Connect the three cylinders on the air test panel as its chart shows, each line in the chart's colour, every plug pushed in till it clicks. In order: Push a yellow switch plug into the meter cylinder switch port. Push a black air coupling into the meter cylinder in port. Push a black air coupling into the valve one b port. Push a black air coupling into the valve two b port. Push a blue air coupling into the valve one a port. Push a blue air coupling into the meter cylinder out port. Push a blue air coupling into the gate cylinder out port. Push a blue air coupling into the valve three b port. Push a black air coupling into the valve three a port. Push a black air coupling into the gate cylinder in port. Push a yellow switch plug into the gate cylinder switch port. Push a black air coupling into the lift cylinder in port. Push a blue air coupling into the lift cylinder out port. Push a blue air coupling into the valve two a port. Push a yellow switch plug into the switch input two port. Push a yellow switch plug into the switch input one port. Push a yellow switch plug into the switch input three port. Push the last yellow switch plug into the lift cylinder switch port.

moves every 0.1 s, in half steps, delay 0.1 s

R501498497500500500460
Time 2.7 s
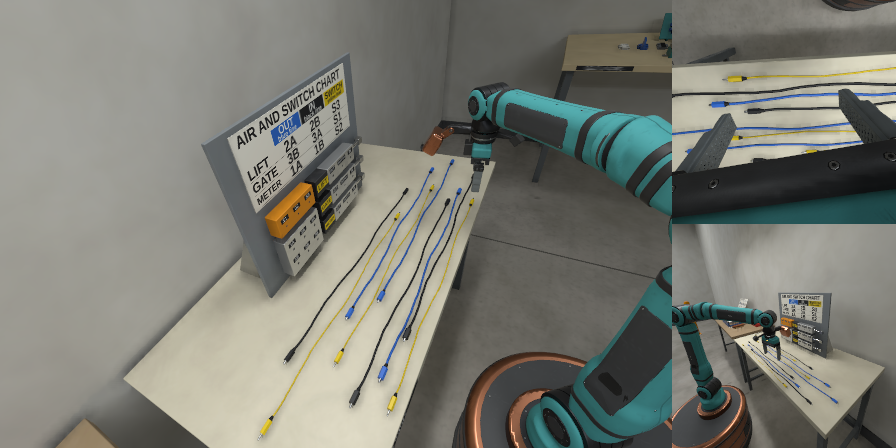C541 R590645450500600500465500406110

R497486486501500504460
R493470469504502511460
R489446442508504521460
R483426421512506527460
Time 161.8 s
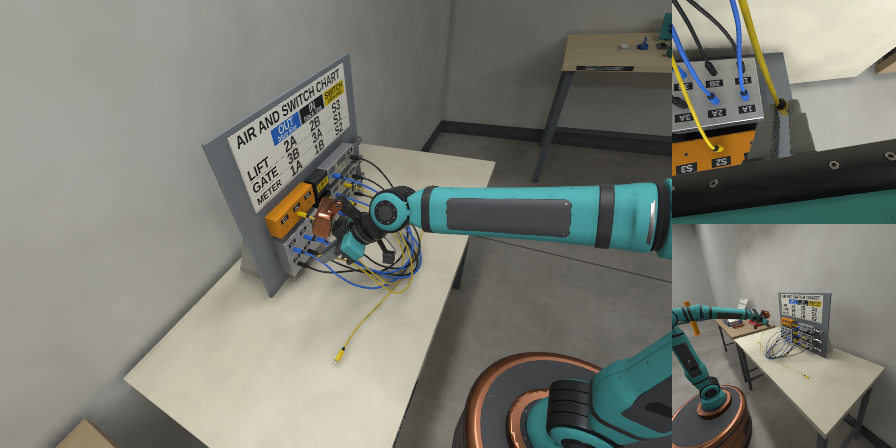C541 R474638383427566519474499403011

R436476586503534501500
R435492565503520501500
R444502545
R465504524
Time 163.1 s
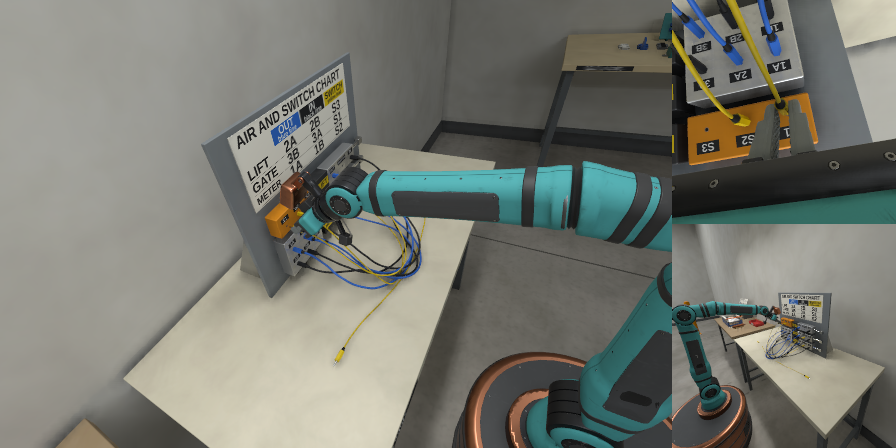C541 R458634403435566537450500413011

R490498506
R490498506
R491498505
R490498506
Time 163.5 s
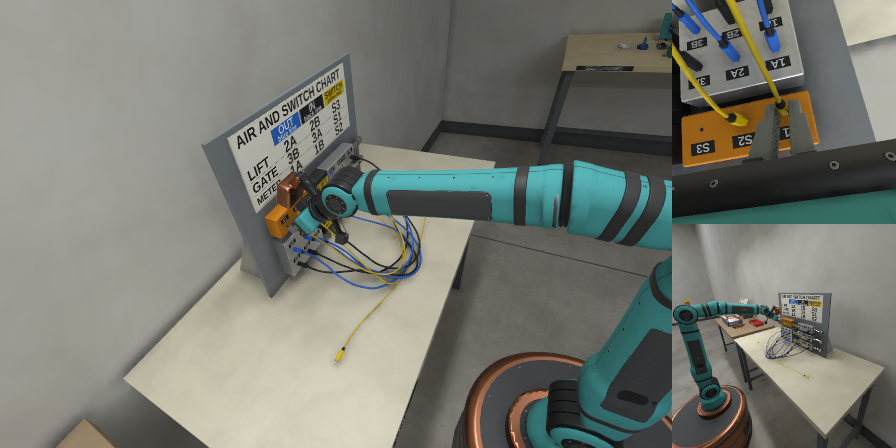C541 R456634405435566537450500413011

R490498506
R488498507
R488498507
R486498508
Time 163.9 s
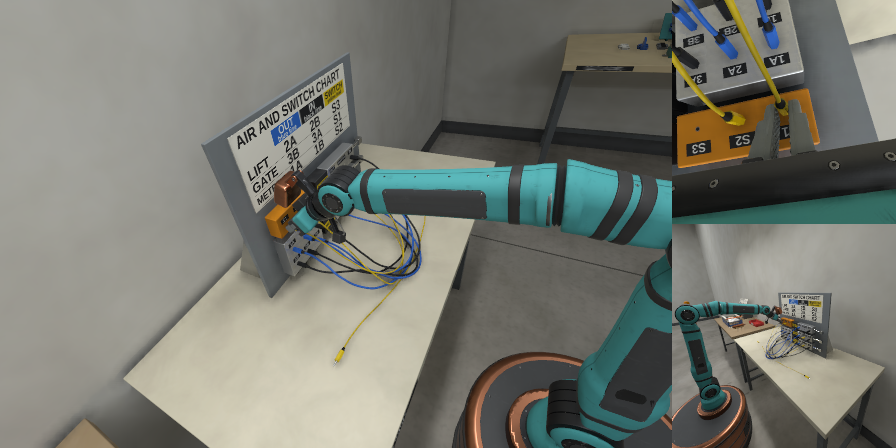C541 R454634405435566537450500413011

R488498507
hold
hold
R497498502
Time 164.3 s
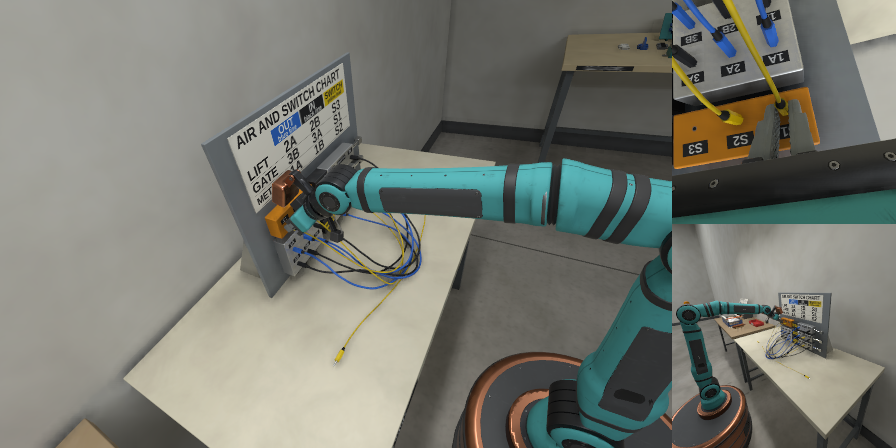C541 R453634406435567537450500413011

R500498500502502503515
R502498499502500503510
hold
R503496498501500502500
R505494497
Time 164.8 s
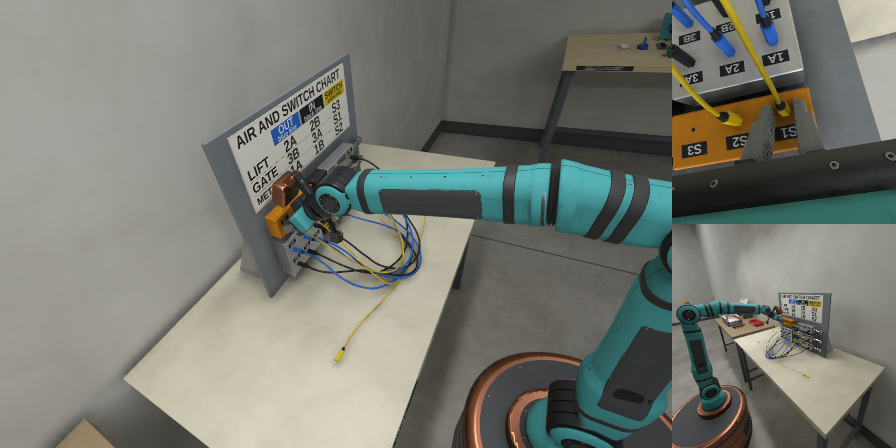C541 R453634406435566537450500413021

R519482489
R536466479500498500500
R558450457500490500500
R569452440500478500500
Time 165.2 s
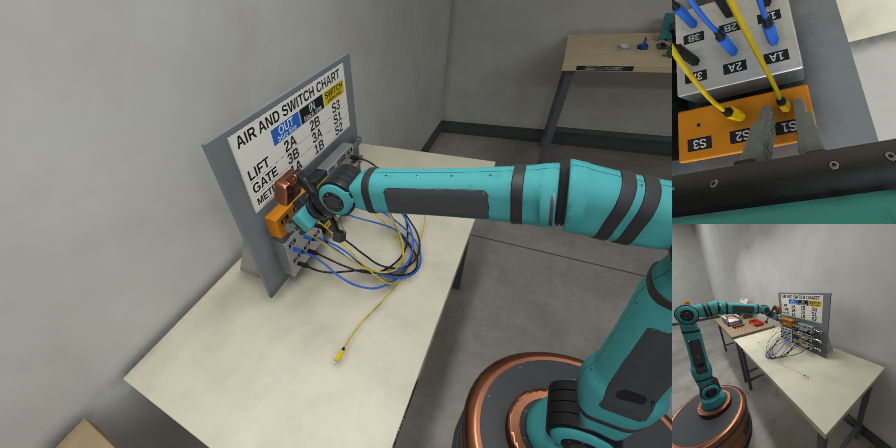C541 R456631405434566537450500413021

R559478429500462500500
R542512428500450500500
R527540430500442500500
R524550431500440500500
